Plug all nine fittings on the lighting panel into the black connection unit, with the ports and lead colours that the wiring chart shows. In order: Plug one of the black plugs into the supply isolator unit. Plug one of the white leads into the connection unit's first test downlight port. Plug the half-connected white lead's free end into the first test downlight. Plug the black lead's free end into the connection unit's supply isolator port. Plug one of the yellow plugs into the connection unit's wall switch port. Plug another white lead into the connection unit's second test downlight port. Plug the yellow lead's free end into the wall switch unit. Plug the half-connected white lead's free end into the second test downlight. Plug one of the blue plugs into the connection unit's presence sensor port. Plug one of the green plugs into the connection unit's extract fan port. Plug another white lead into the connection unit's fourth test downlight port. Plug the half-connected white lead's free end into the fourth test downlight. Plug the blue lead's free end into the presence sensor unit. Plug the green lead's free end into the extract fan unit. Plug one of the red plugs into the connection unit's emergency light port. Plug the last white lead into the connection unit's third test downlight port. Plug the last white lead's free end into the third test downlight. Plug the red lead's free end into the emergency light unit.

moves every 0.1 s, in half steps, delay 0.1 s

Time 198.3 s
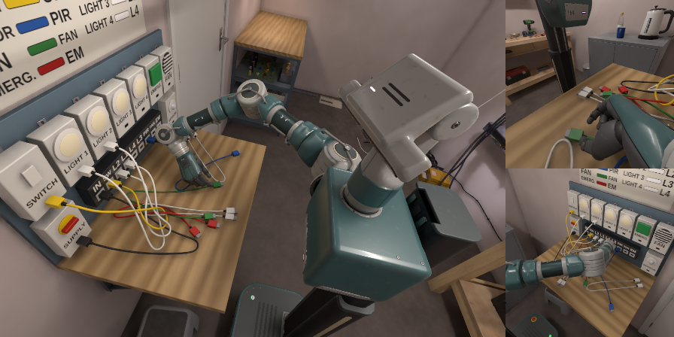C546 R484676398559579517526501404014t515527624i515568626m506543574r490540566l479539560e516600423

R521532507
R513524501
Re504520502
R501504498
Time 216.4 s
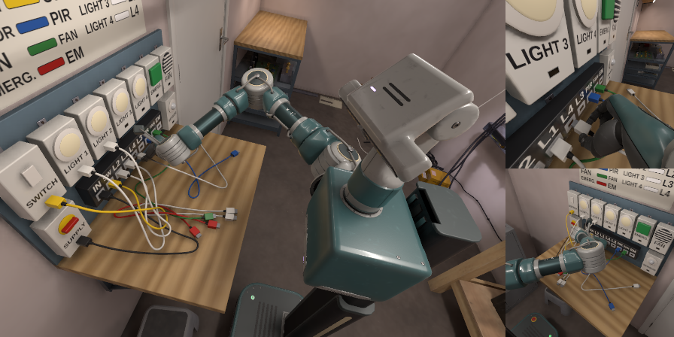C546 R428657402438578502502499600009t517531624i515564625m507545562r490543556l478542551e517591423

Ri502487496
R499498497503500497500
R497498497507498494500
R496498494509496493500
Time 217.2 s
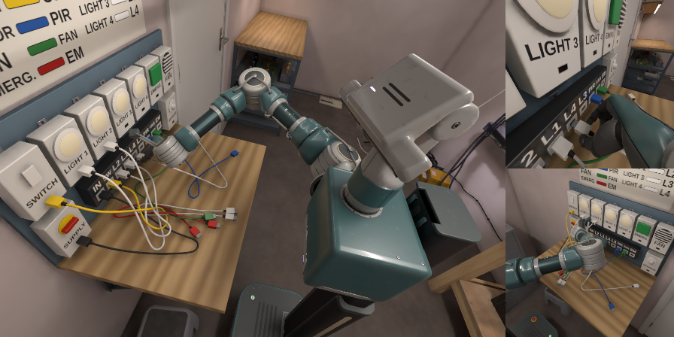C546 R427658401442581505499493600009t517531624i515564625m507545562r490543556l478542551e515590421

R496498498t500512496
R492498499
R492498499
hold
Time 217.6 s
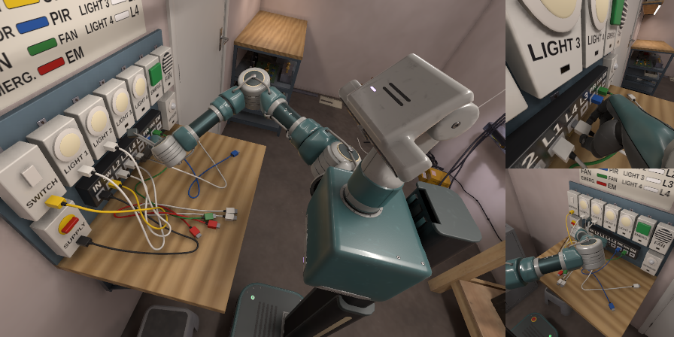C546 R426658402442581506500493600009t515531624i515564625m507545562r490543556l478542551e514590420

hold
R497500497
R495500496
R494498493
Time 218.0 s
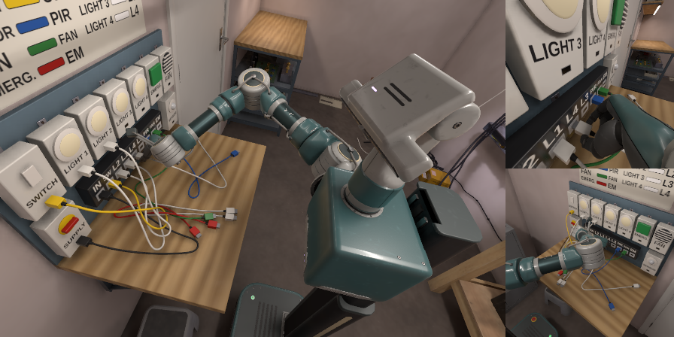C546 R426658402442581506500493600009t514531624i515564625m507545562r490543556l478542551e514590420

hold
R495496496
R496496498
R497496501t503511497
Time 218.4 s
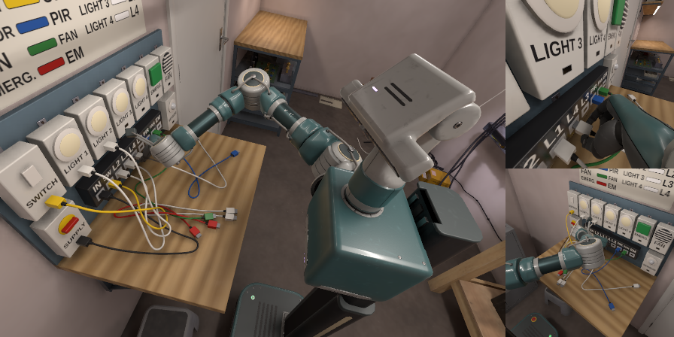C546 R426657402442581506500493600009t514531624i515564625m507545562r490543556l478542551e514590420

R497498501
R498500499
hold
R497500497
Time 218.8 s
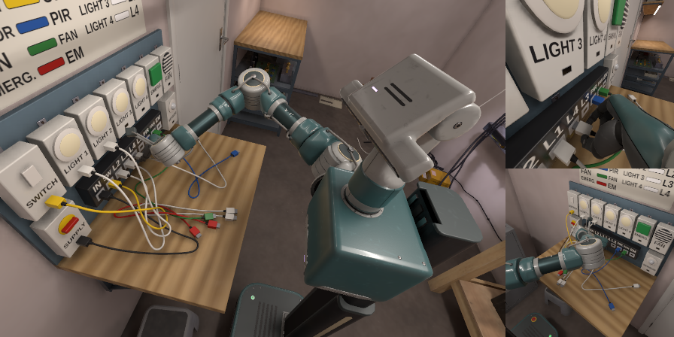C546 R426658402442581506500493600009t514531624i515564625m507545562r490543556l478542551e514591420

R496500494
R497500492
R499498493
hold
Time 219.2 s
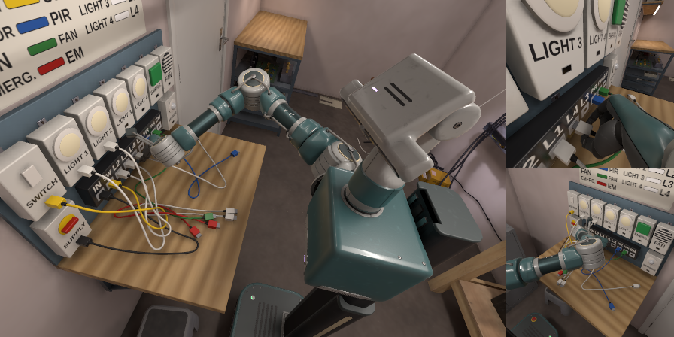C546 R426658402442581506500493600009t514531624i515564625m507545562r490543556l478542551e514591420

hold
R497496497502500510500t504515496i503483495m500500501
R497494497504500515500t505526491i505473489m500499502r500500501l501500501
R492496492502500512500t506534485i507465483m500499501
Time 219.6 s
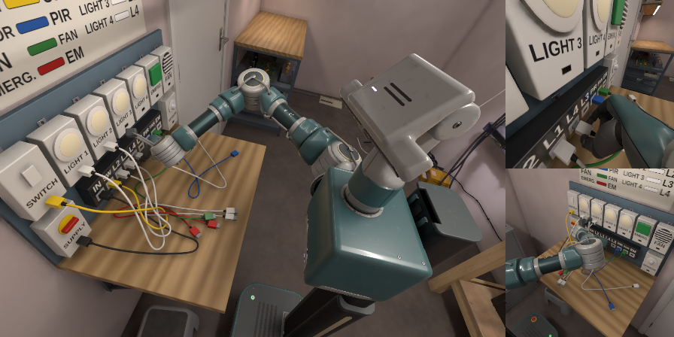C546 R426658402439579507500492600009t515531624i515564625m507545563r490543556l478542551e514591420

R487496490i507465482
R481498488t506533485i507464482m500501499r499500499
R477498483501498503500l500500499
R471498481t506533484
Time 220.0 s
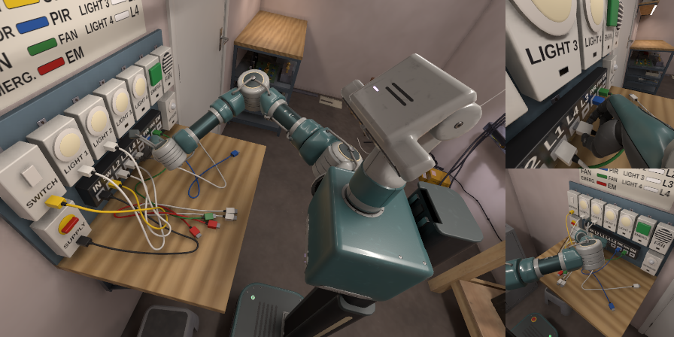C546 R425657402437578508502492600007t513533623i515565625m507545563r490543557l479542552e513592419

R468498478
R468500478
R475502478
R479500478
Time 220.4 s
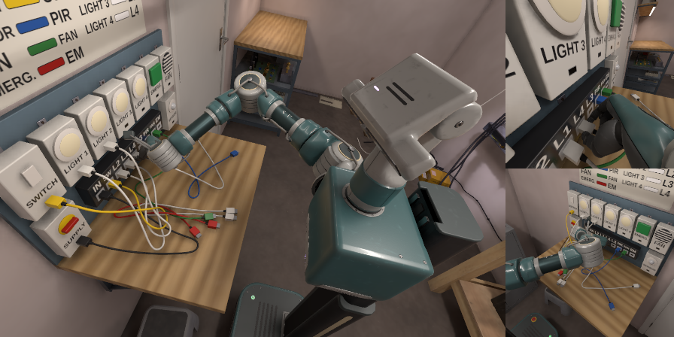C546 R422657401437577509503491600005t514537622i514569626m507545563r489543556l478542551e510592417

hold
R487500490
R496498498e514492513
R502498505
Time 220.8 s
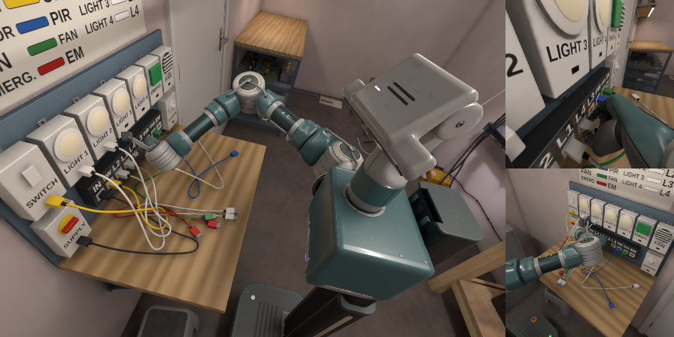C546 R422657400437577509503491600004t514539621i514571626m507545563r489543556l478542551e510592417

R505498509
R506498507
hold
Rt504531484i508461482
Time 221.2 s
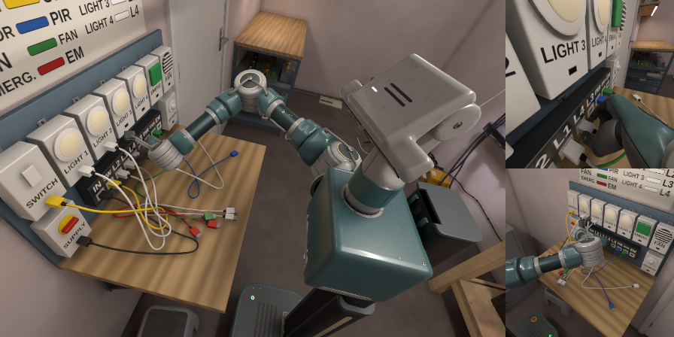C546 R422657401437577507501491600006t515536622i515568626m507545563r489543556l478542551e512591419

hold
Rt502525489i505470489
R501498498t501509497i502490498
R501496494t499500500i499501500
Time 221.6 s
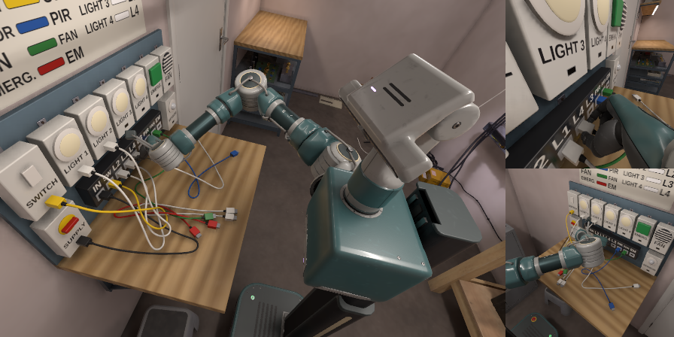C546 R423658401437577507501491600007t517535623i520568626m507545563r489543556l478542551e513591419

R507488490t498500499
R526480491500500500500t500499499i498502499
R552468496500504500500t500498500
R574460506499508502500i499500499
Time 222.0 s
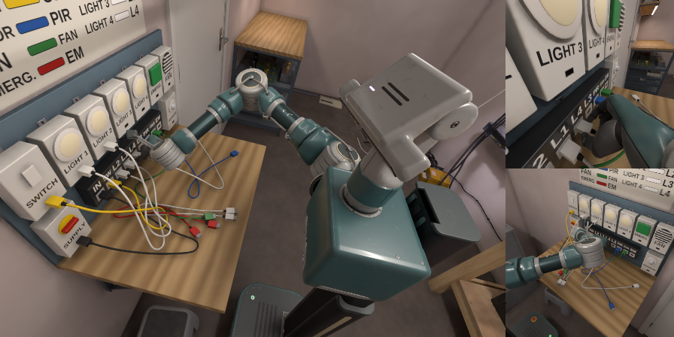C546 R426655401437577507501491600009t516534622i516570626m507545563r489543556l478542551e515589421

R589464530497518501500t499495501i499499500m500499505r500498503l500499501
R598472556497528501500t500495501i500497500m500499506r500498506l501498505
R597484573497534501500t500495501m499500506r500500505l500499504e570498544
R592494579497536501500t500497501m499500503r500500503l500499503e568502538
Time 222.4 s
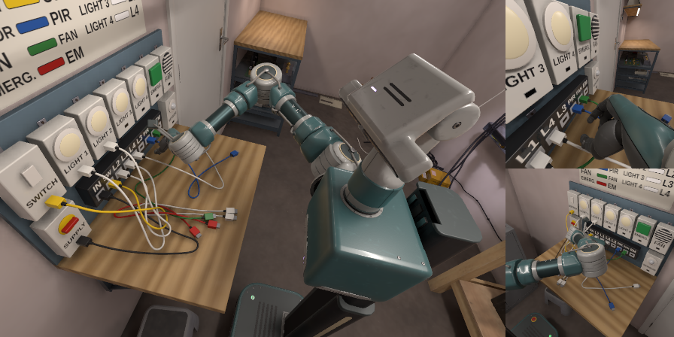C546 R444648409437576515515493599013t515529623i515569625m507544568r490541560l478540554e528588430

R582506583497536501500m500500502r500500502l500500502
R571516588497538501500m500500502r500500502
R558530588497538501500m500500502r500500502l501500502
R544538589497536503500m500500502r500500502
